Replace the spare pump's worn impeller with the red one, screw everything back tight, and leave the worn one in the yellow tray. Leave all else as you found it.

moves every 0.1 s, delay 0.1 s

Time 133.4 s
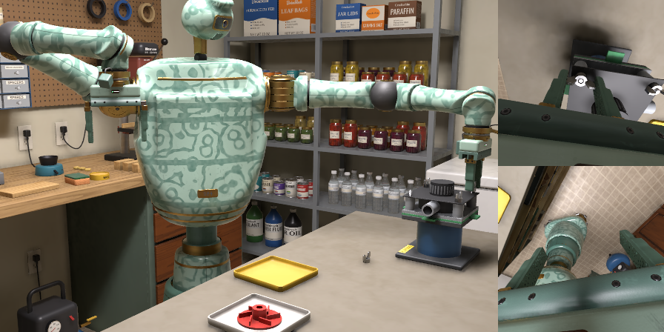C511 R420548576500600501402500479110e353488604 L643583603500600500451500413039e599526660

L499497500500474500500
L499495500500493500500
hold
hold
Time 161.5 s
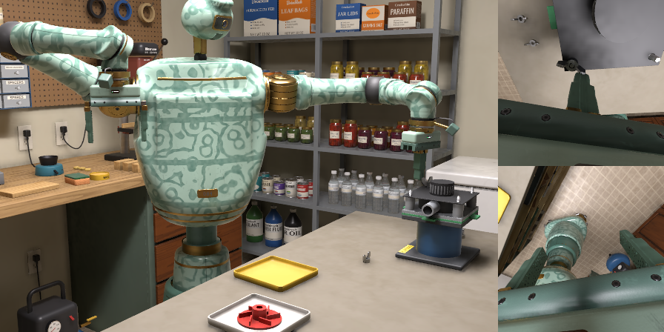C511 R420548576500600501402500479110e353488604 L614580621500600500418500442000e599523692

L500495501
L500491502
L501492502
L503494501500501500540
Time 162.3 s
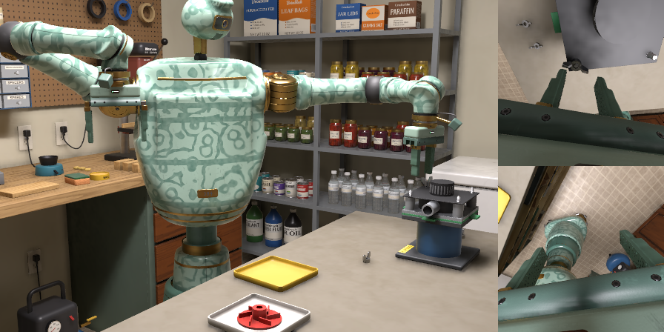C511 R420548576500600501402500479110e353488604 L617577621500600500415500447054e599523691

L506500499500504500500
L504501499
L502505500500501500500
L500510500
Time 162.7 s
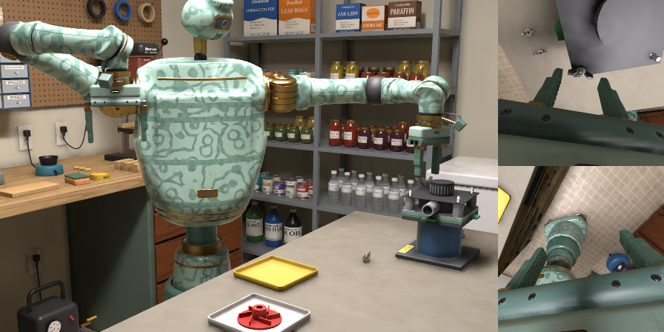C511 R420548576500600501402500479110e353488604 L619577621500600500413500452054e599523690

L499512501
L500511501
L500507500
L500504500
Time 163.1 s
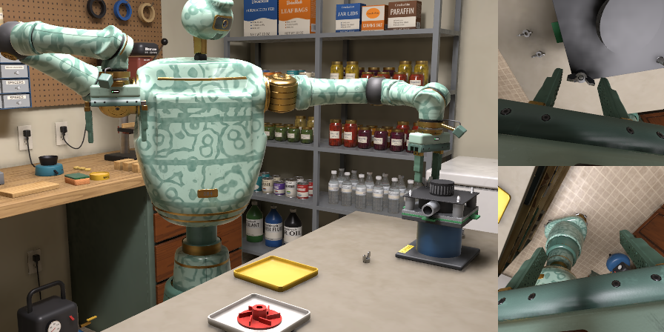C511 R420548576500600501402500479110e353488604 L619582621500600500412500452054e599523690

hold
hold
L500499501500500500479
hold
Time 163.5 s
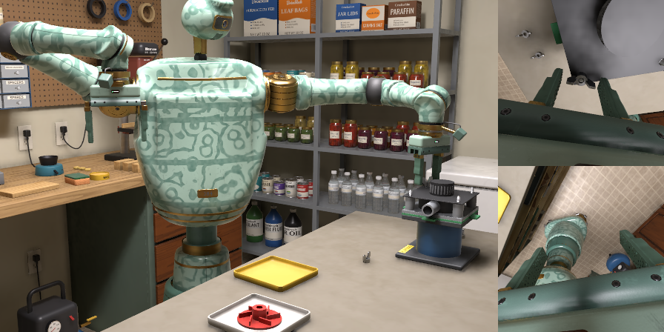C511 R420548576500600501402500479110e353488604 L619583621500600500412500452053e599524690

hold
hold
L500500500500496499500
L500500500500477499500
L500500500500456500500
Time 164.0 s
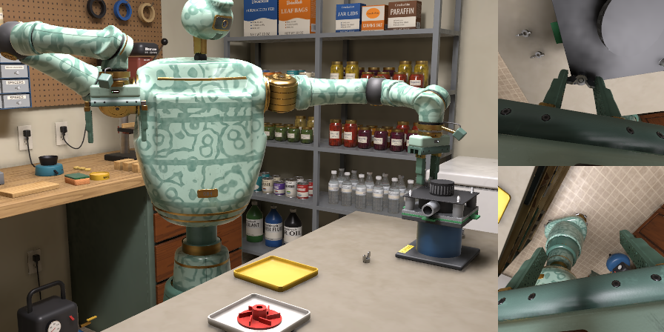C511 R420548576500600501402500479110e353488604 L619583621500600500416500446039e599523690

L500500500501447500500
L500499500501450499500
L500497500500468499500
L500495501500488500500
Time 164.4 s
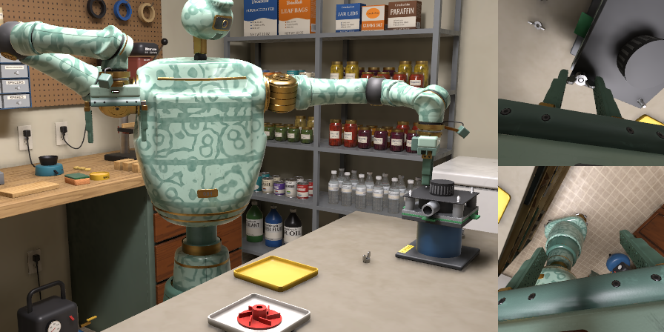C511 R420548576500600501402500479110e353488604 L619583621500600500472500404039e599523690

hold
hold
hold
L500492500
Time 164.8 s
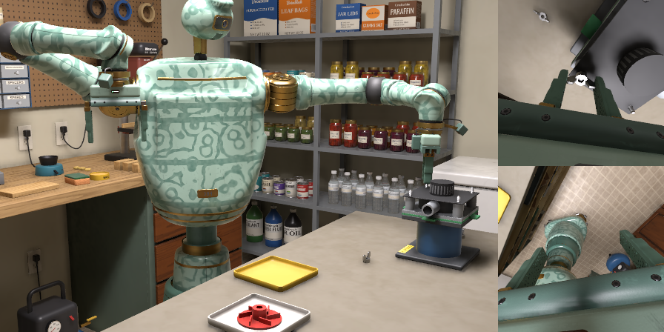C511 R420548576500600501402500479110e353488604 L619582621500600500476500403039e599523690

L499484501
L498480504500502500500
L496481509500505500500
L491489524500513500500
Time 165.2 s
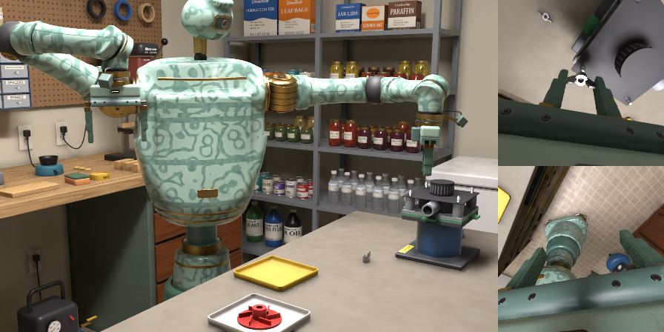C511 R420548576500600501402500479110e353488604 L618574623500600500473500404039e599522692

L487500537500519500500
L486521538500519501500
L488541532500516501500
L493553522500512500500e494502515
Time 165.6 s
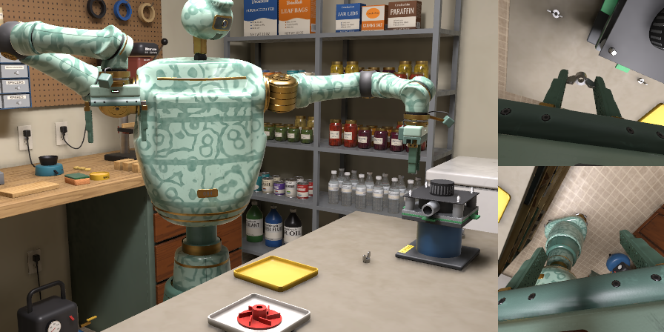C511 R420548577500600501402500479110e353488604 L613583637500600500448500414039e595518706

L495557514500508500500e499507504
L497558509500505500500e503508495
L498557506e505507489
L499553504499501499500e506508485
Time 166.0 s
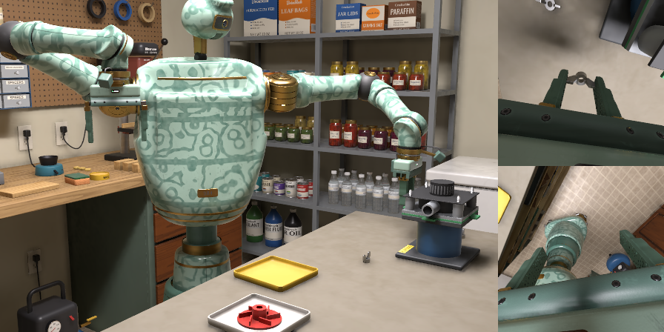C511 R420548576500600501402500479110e353488604 L611608642500600500441500419039e596521704

L500547501e507510482
L500535500
L500522500500500500500
L500512501
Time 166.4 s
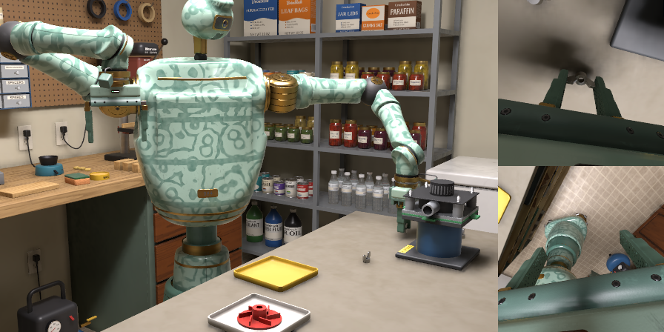C511 R420548576500600501402500479110e353488604 L611625642500600500440500420039e598525697

L500506500
L500503499
hold
L500501500
